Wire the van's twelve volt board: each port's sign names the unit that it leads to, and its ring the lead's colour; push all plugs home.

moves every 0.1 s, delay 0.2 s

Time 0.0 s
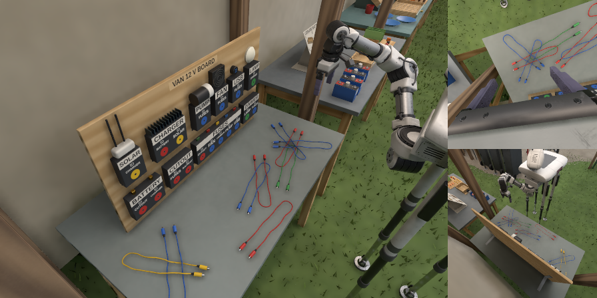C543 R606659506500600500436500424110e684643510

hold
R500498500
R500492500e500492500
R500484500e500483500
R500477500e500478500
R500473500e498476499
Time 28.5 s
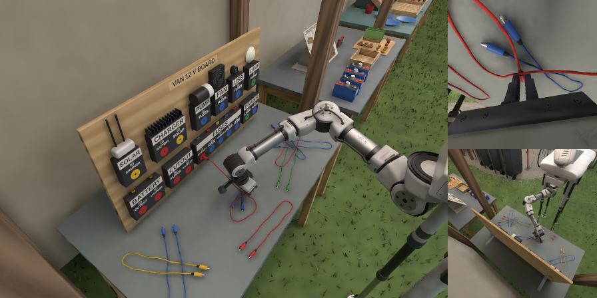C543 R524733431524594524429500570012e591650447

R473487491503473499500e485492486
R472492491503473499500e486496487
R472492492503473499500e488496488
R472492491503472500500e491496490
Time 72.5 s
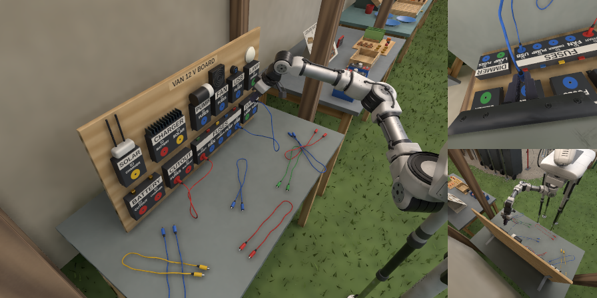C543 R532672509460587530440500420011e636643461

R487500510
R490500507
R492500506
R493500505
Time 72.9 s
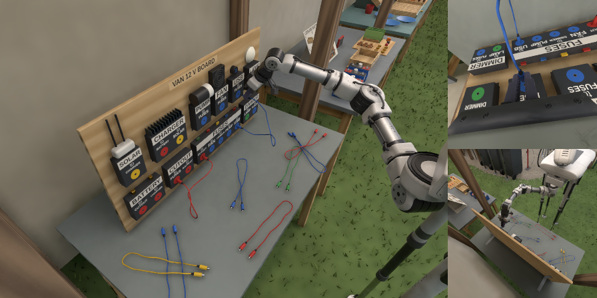C543 R525672514460587530440500420011e628644460

R493500504
R494500505
R494501505e492498498
R493501505
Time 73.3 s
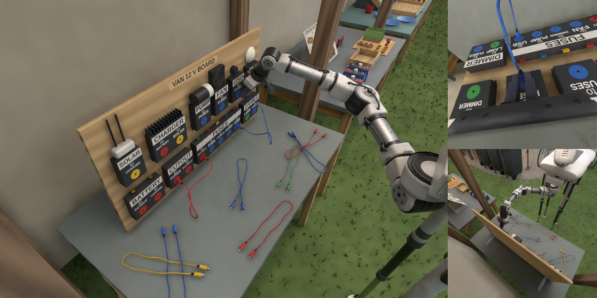C543 R522672516460587530440500420011e623644459

R492500505
R490501506
hold
R494501504
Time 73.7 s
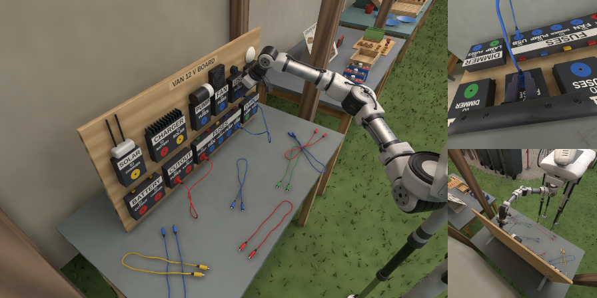C543 R521672517462588529440500420011e619644458

hold
hold
R497500502501500501500
R499500500500500500518
hold
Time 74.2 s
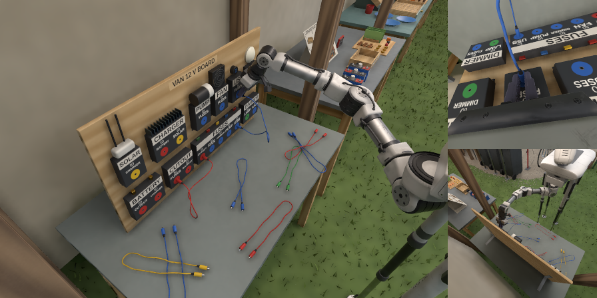C543 R521672518462588529440500420011e619644458

R499500500
hold
R502498499
R510488494
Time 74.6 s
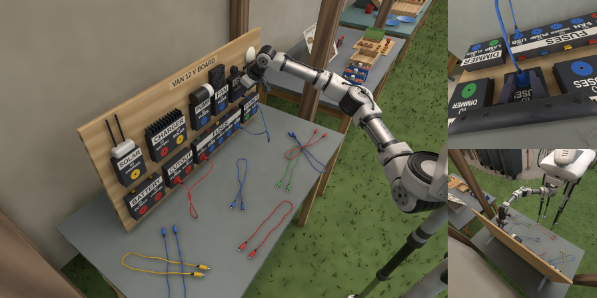C543 R520672518462588529440500420029e619644458

R520479488500501500500
R537487483500502500500e546488504
R551503482500504500500e563494505
R557522489500506500500e567504504
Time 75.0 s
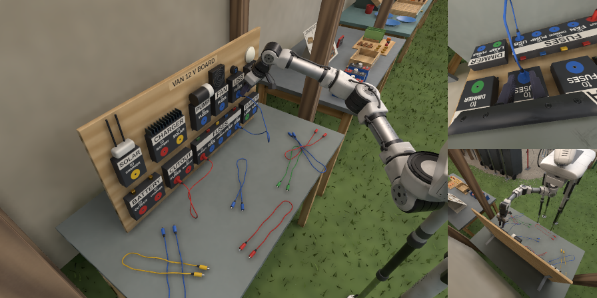C543 R529667513462588530439500421029e630640459

R556534497500508500500
R552544505499510500500
R549547511499510500500e545520498
R546549515500511500500e539519496
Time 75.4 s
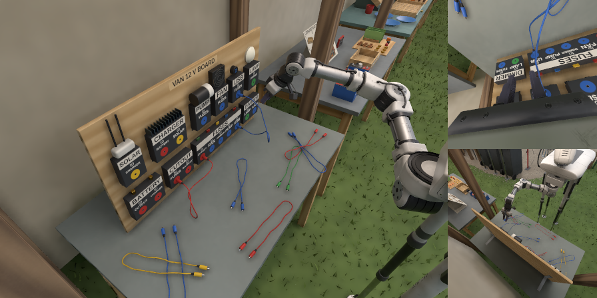C543 R552679510466587534430500429029e656644460

R545549517500511500500e535520495
R543549519500511500500e530522495
R543549520500511500500e528523494
R541550518500511500500e524523494
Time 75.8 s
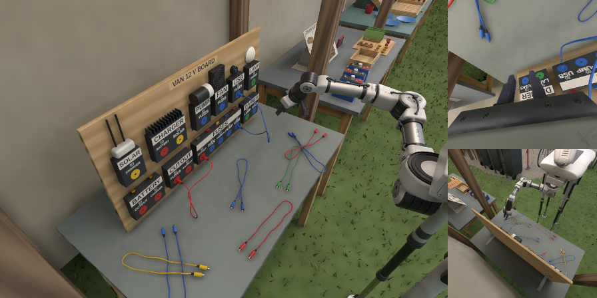C543 R572700517471587540419500441029e671653458

R537548517501512500500e520522494
R527542512501511500500e512518496
R516534507500510500500
R507520503500507500500
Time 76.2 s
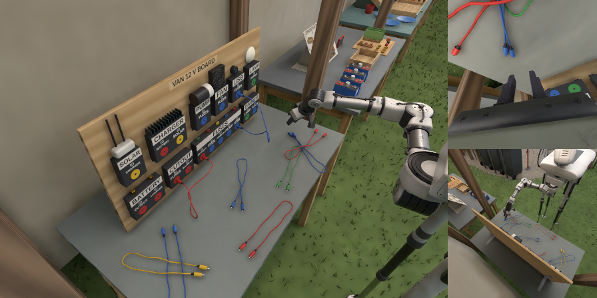C543 R587721524478587545411500455029e680662455

R503509501
R501503500
hold
hold
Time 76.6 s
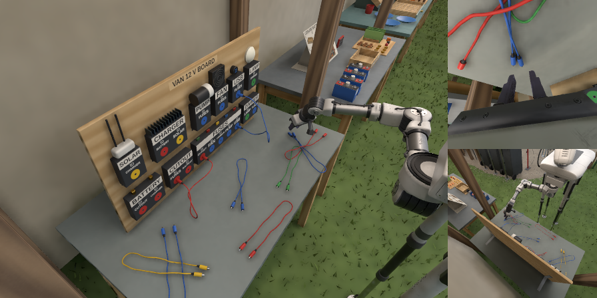C543 R589726524481587546408500461029e680665455

hold
R495506507500500500491
R490513515
R487518518
R488518517
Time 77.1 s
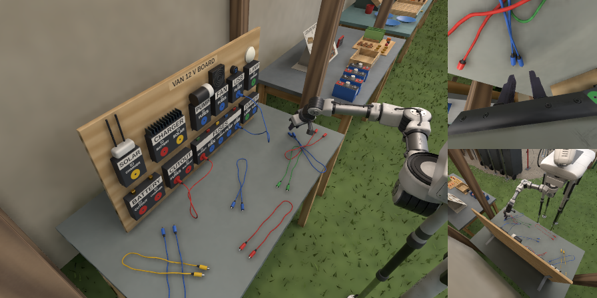C543 R588728526481587546408500461029e677667457

R492517512e486508505
R495516507e492507502
R498514503e496506501
R500512500
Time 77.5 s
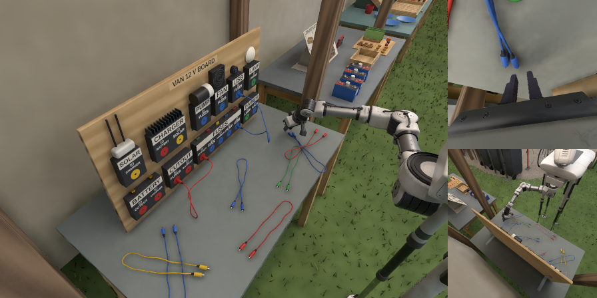C543 R584736533481587546408500461020e671672459

R500507500
hold
hold
R500500500500499500480
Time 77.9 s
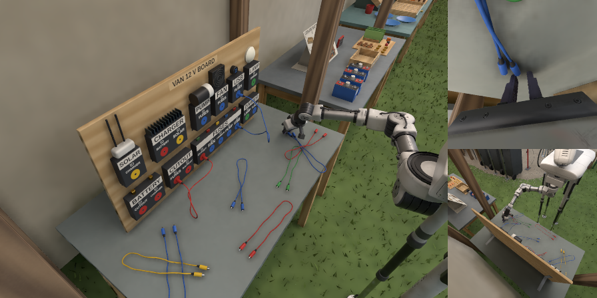C543 R583740533481587546408500461020e670673459

hold
R501500500
hold
hold
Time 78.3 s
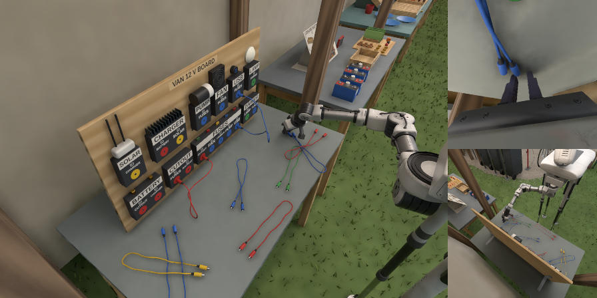C543 R583740533480587546408500460012e670673459

hold
R499499499
R495494498
R491490496
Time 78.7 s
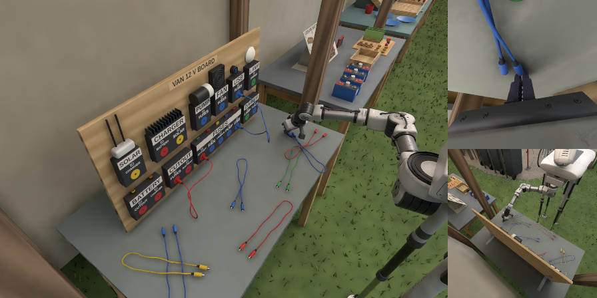C543 R584740533480587546408500460004e671673459

R488492494
R486499494
R487505495
R491509496500500500516
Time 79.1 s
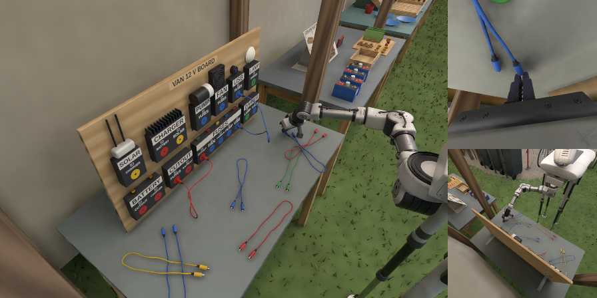C543 R579737531480587546408500460004e668672460

R496507498
hold
hold
hold
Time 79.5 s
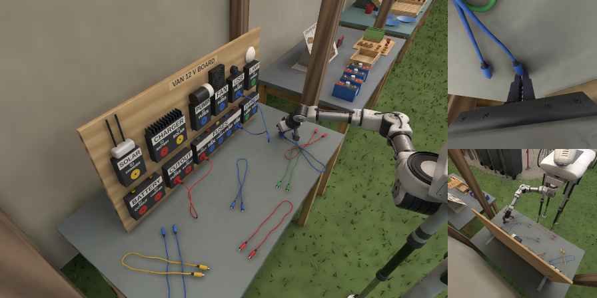C543 R576740530480587546408500460006e666674461

hold
R500498500
R500489499e501492500
R501480497500500500504e505486499
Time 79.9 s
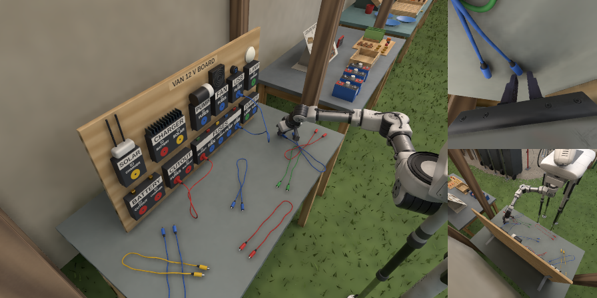C543 R576739530480587546408500460020e666674461

R505477489e510484498
R509479482500501500508
R509481481
R508485483500500500500
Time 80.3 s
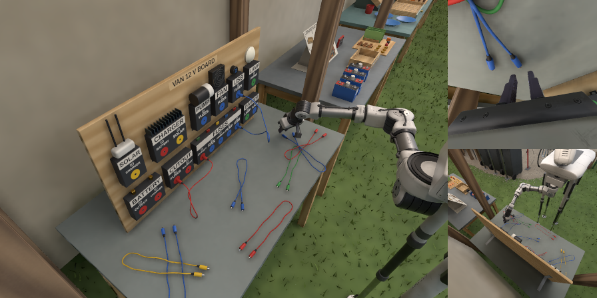C543 R578731525480587546408500460028e670668460

R505492489
R502496496
R500499499
hold
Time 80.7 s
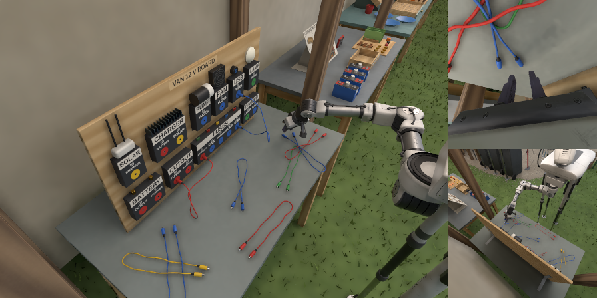C543 R580726521480587546408500460028e674666458

hold
R500506502500496500500
R499512504500492500500
R499515506500490500500
R500516506500490500500e502509499
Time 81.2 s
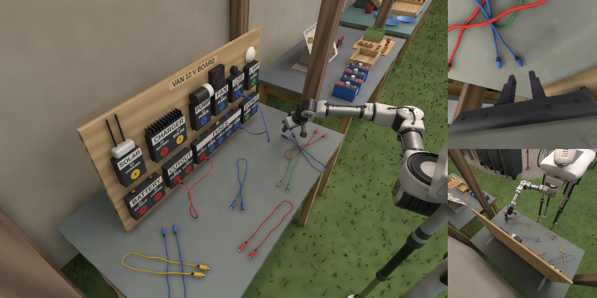C543 R580728521479587545410500457028e675667458

R500517506500491500500e502507499
R499519505500493501500
R499519503500496500500
R499513502500499500472
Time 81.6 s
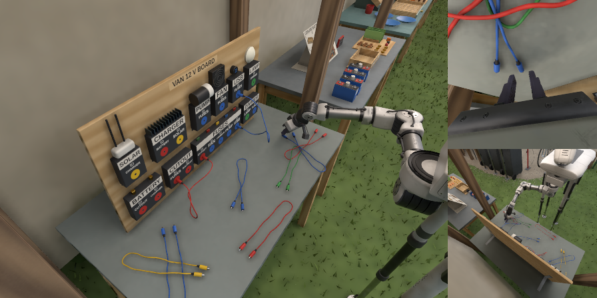C543 R580735523473587542417500445028e675672458

R499508501
R500503501500500500500
hold
hold
